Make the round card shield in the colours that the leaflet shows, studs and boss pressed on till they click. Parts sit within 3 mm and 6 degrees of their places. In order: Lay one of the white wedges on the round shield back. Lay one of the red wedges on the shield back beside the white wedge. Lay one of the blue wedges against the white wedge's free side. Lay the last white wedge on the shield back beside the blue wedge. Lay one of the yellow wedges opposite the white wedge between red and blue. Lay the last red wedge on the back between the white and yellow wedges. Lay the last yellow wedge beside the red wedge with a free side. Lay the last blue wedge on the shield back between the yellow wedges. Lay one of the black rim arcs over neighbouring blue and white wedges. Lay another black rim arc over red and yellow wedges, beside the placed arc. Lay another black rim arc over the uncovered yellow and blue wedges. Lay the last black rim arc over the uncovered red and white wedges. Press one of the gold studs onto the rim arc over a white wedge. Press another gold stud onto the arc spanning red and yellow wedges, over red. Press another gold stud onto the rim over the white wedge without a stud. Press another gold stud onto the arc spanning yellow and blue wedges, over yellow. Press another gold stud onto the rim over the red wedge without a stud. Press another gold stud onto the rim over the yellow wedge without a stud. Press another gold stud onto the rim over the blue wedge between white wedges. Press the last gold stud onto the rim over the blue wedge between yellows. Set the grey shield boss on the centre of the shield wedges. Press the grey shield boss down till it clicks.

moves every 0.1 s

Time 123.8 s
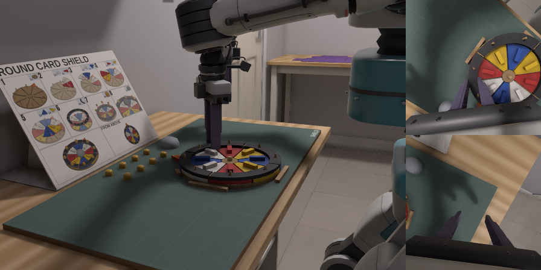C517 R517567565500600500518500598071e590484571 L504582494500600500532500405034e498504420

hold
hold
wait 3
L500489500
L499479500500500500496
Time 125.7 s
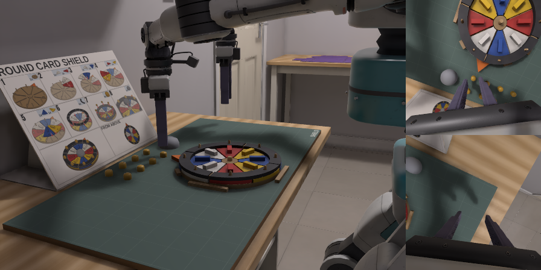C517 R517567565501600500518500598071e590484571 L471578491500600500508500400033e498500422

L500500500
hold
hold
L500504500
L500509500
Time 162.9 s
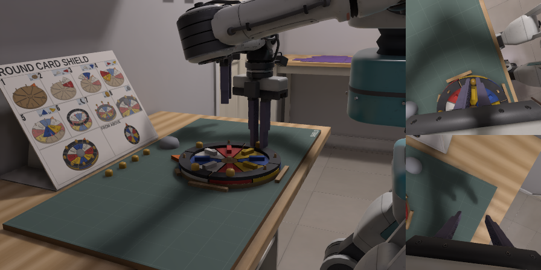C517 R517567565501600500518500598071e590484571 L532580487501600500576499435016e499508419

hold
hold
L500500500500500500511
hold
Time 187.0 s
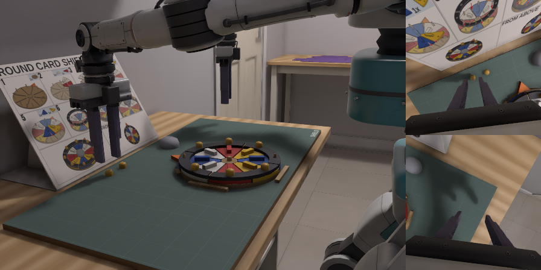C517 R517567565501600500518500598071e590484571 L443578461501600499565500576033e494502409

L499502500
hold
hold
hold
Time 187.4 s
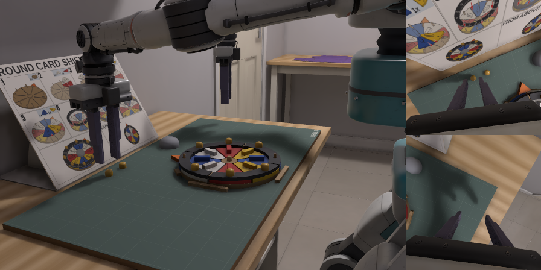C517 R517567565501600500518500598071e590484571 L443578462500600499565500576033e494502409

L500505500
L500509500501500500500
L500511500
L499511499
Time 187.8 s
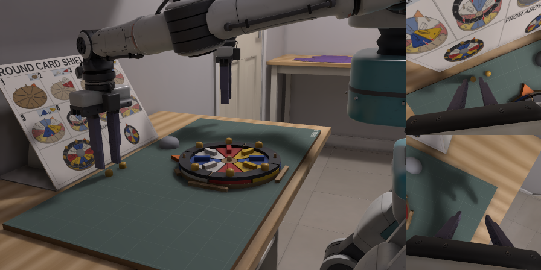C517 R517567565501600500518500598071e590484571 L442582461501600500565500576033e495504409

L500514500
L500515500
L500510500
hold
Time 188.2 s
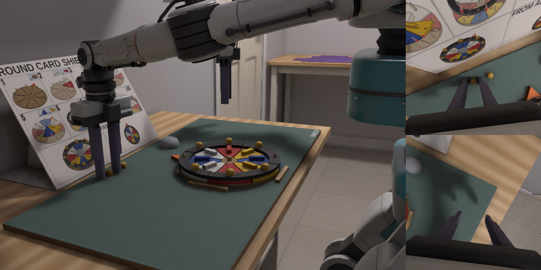C517 R517567565501600500518500598071e590484571 L442586461501600500565500576033e496506411

hold
L500499500500500500467
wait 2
L500500500
hold
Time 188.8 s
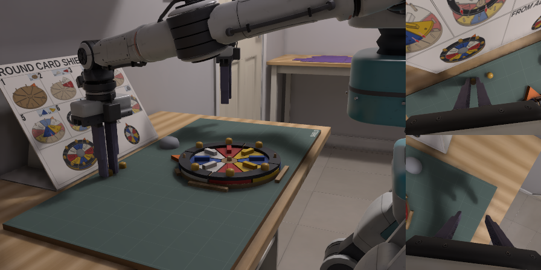C517 R517567565501600500518500598071e590484571 L442586461501600500565500576016e496506411

hold
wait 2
L500486500
L501472500
L505471501
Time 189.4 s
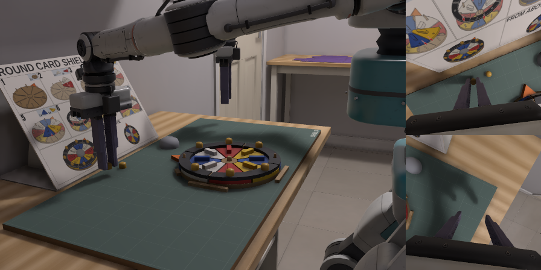C517 R517567565501600500518500598071e590484571 L442580461500600500565500576016e495503408

L512479503
L528483507
L543485510
L551490511
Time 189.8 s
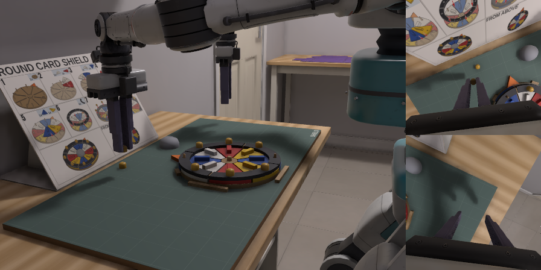C517 R517567565501600500518500598071e590484571 L454572464499600500565500576016e493501400

L553496512
L551501512
L548504511
L540507509
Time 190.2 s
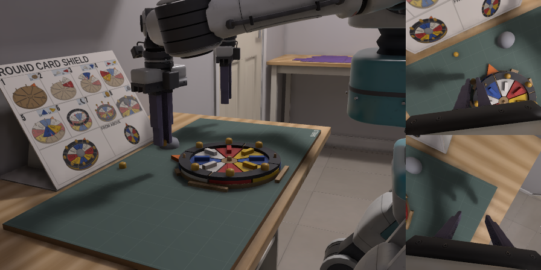C517 R517567565501600500518500598071e590484571 L476571469500600500565500576016e493503395

L530510507
L518511505
L509509503500500499500
L504505501
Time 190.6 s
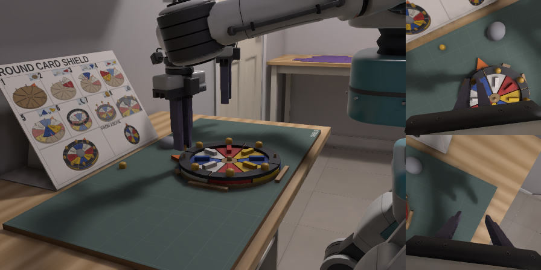C517 R517567565501600500518500598071e590484571 L485575471501600500565500576016e494506396

L501502500
hold
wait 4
L500501500
L500502500
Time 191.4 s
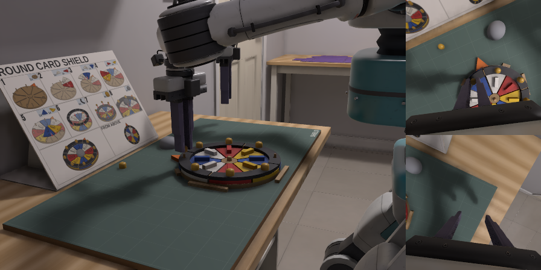C517 R517567565501600500518500598071e590484571 L485576471501600500565500576016e494506396

L501504500
L501505500
L500505500
L500504500
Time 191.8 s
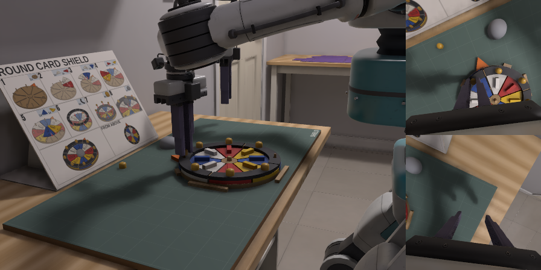C517 R517567565501600500518500598071e590484571 L486578471501600500565500576016e494507396

L500504500
L500504500
L500504500
hold
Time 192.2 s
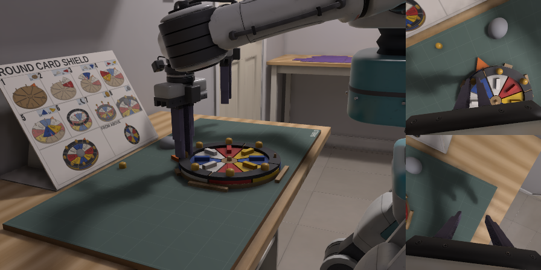C517 R517567565500600500518500598071e590484571 L486579471501600500565500576016e494508396

hold
L500503500
L500505500
L500508500
L500511500
L500513500
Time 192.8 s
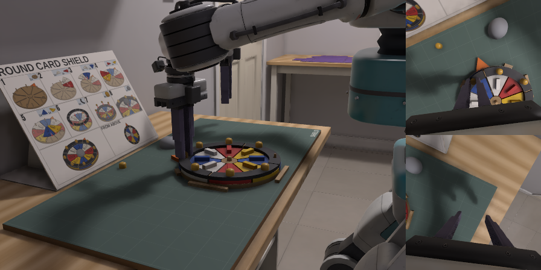C517 R517567565500600500518500598071e590484571 L486580471501600500565500576016e494508396

L500513500
L500514500
hold
hold
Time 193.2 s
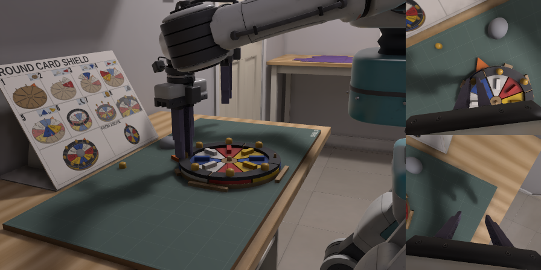C517 R517567565500600500518500598071e590484571 L486580471501600500565500576016e494508397

L499501500
hold
hold
L499501501
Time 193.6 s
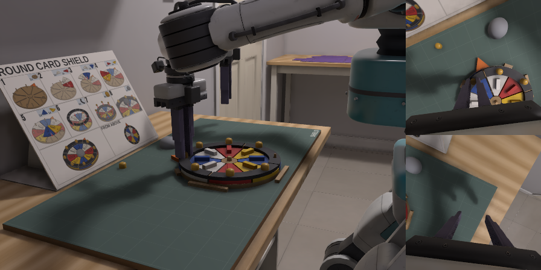C517 R517567565501600500518500598071e590484571 L486580471501600500565500576016e494508396

L500500500
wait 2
R500500500
L500500500500500500511
hold
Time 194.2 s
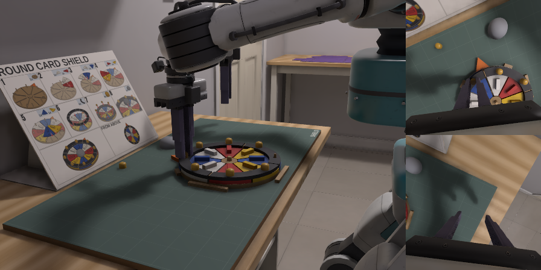C517 R517567565501600500518500598071e590484571 L486580471501600500565499576016e494508396

hold
L500500500499500500500
hold
hold
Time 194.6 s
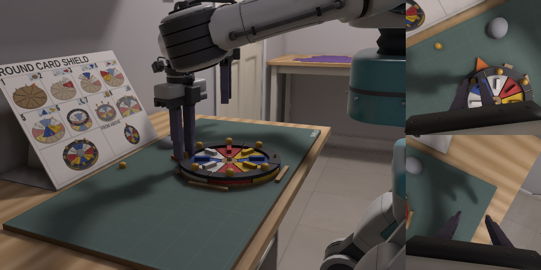C517 R517567565501600500518500598071e590484571 L486580471501600499565500576027e494508397

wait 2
L500501500
L500500500500500500506
L500491500
L500482500
L498482500
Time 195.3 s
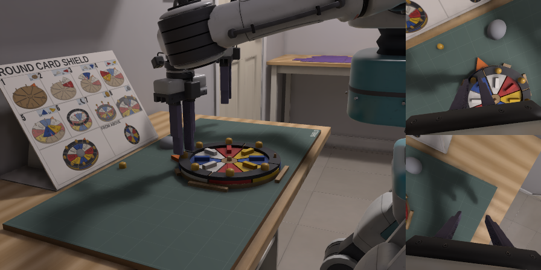C517 R517567565501600500518500598071e590484571 L486576471501600500565500576027e494506396

L493488500500500501500
L476491501
L459491503501500501500
L451496504502500502500
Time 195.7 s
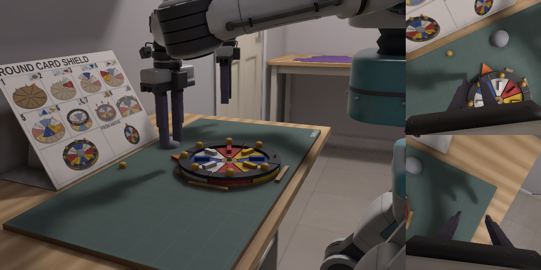C517 R517567565501600500518500598071e590484571 L476571472500600500565500576033e493503398

L451502503502500502500
L454506502502500502500
L458509502501500503500
L466511502501500503500
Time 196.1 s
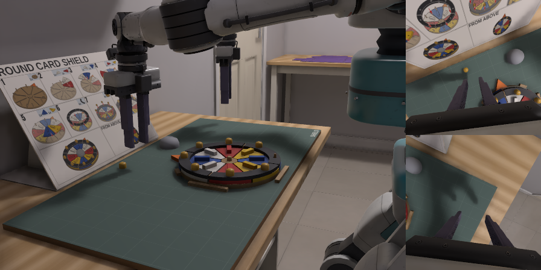C517 R517567565501600500518500598071e590484571 L456573473498600502565500576033e494502406

L475512502
L485512502
L493510501
L497506500
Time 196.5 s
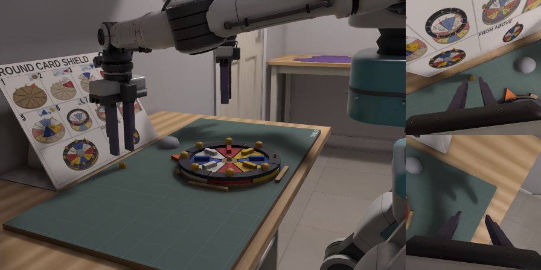C517 R517567565501600500518500598071e590484571 L448578474497600503565500576033e495503412

hold
hold
hold
hold
L499507500
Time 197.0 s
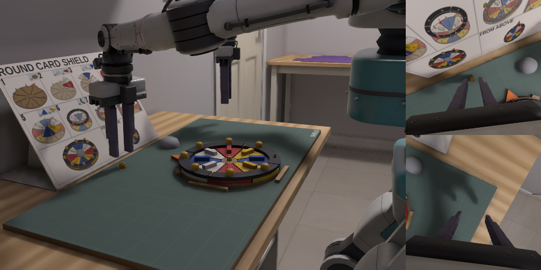C517 R517567565501600500518500598071e590484571 L448578474496600503565500576033e495503412

L499515499501499500500
L500516499
L500512499
L500508501
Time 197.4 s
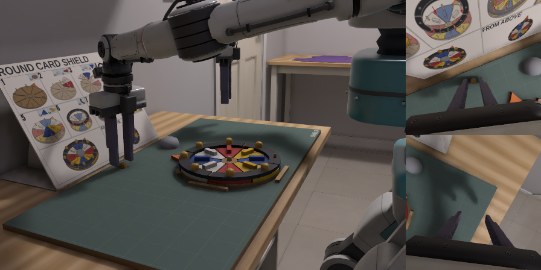C517 R517567565501600500518500598071e590484571 L448584473496600504564500577033e496506412

L500506500
L500504500
hold
hold
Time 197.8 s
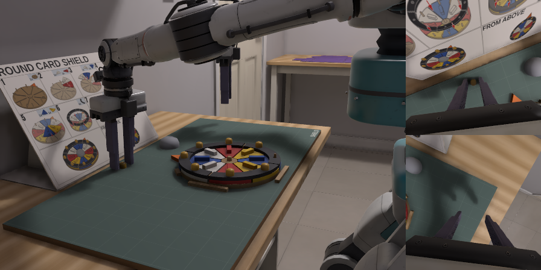C517 R517567565501600500518500598071e590484571 L448586474496600504564500577033e497507413

L500500500500500500467
hold
hold
hold
hold
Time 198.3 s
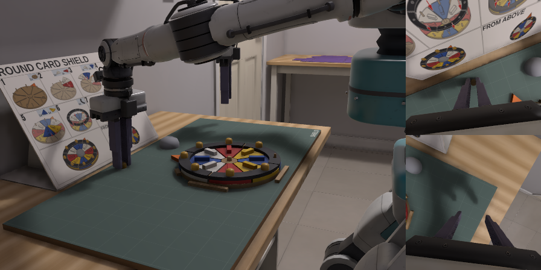C517 R517567565501600500518500598071e590484571 L448586474496600504564500577016e497507413

hold
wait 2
L500485500
L501472500
L506473499
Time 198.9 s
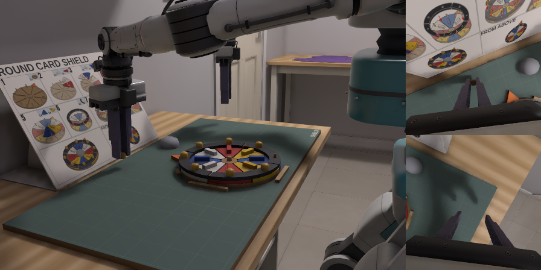C517 R517567565501600500518500598071e590484571 L448578474496600504564500577016e495504411

L515483499
L529486499
L544487498
L552490497
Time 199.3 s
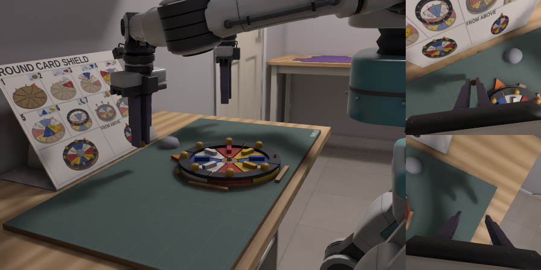C517 R517567565501600500518500598071e590484571 L463572473495600504564500577016e493503401

L553494497
L553496498
L554497498
L554499498
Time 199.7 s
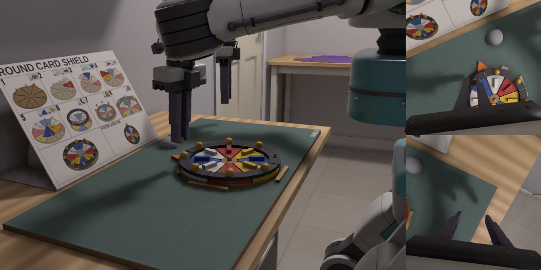C517 R517567565501600500518500598071e590484571 L486570471495600504564500577016e493504393

L554500498
L554500498
L553501498
L553502498
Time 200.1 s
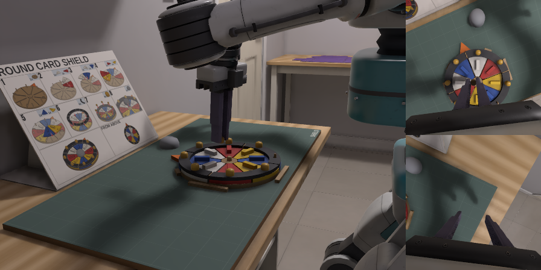C517 R517567565501600500518500598071e590484571 L509570470495600504564500577016e494507394

L553503498
L551504498
L546506498
L538507499
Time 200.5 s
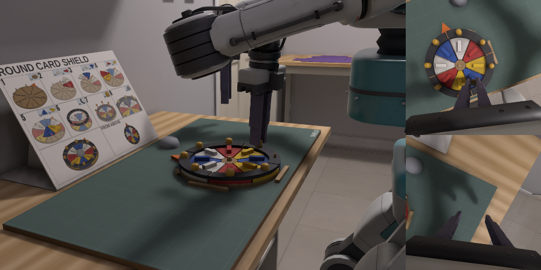C517 R517567565501600500518500598071e590484571 L531572468495600504564500577016e495511400

L530507499
L520507499
L511507500
L505505500
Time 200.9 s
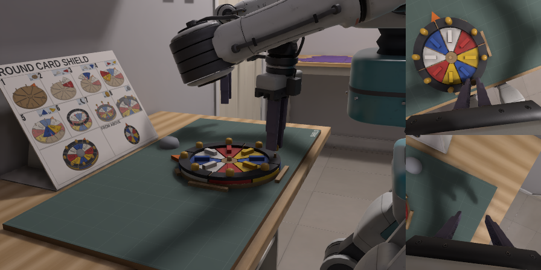C517 R517567565501600500518500598071e590484571 L538576468496600504564500577016e497515404

hold
hold
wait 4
L499501500
L499502500500501500500
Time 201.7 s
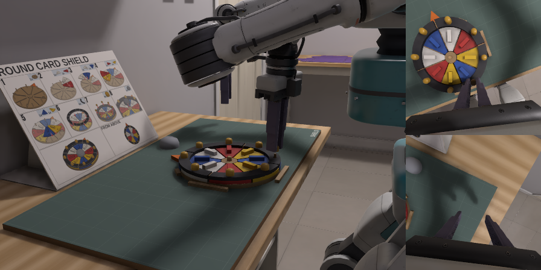C517 R517567565501600500518500598071e590484571 L538576468496600504564500577016e497515404

L500503500
L500504500
L500505500
L500505499
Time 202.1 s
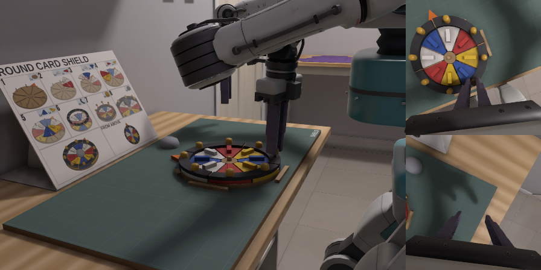C517 R517567565501600500518500598071e590484571 L538578468496600504565500576016e498516404

L500505499
L500505500
L500504500
L500502500
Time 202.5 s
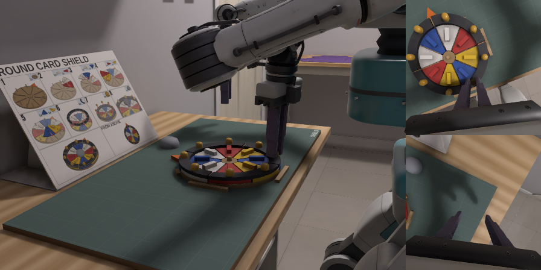C517 R517567565501600500518500598071e590484571 L538579468496600504565500576016e498517404

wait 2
L500502500
L500505500
L500508500
L500510500
L500511500500500500500
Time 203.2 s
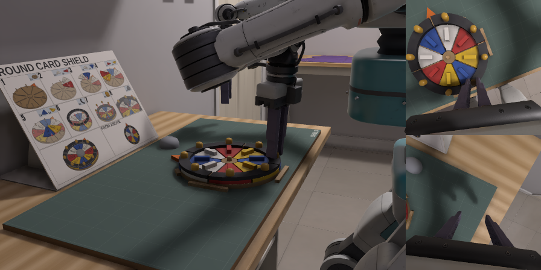C517 R517567565500600500518500598071e590484571 L539580468496600504565500576016e498517404

hold
L499511500
hold
hold
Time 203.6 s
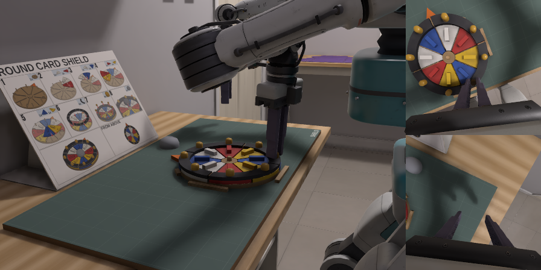C517 R517567565500600500518500598071e590484571 L539580468496600504565500576016e498517404

L499500500500500500500
hold
hold
hold
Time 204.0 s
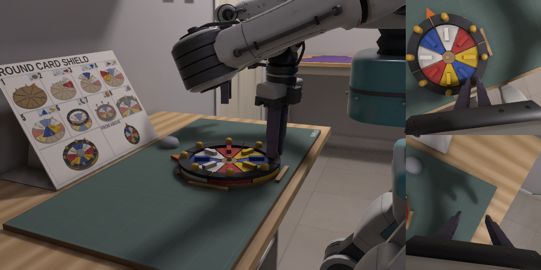C517 R517567565501600500518500598071e590484571 L538580468496600504565499576016e498517404

L500500500500500500511
hold
hold
hold
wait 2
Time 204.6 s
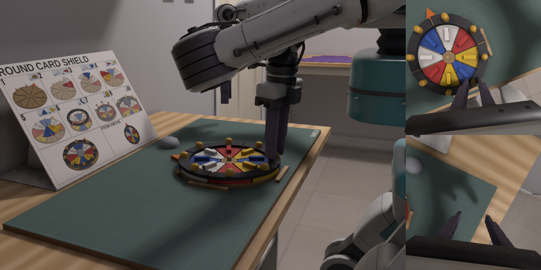C517 R517567565501600500518500598071e590484571 L538580468496600504565500576027e498517404

R496501495500500501500 L500499500
R490502488 L500497500500499500500
R483502478 L500489500
R476503469500500501500 L500482500500500500540
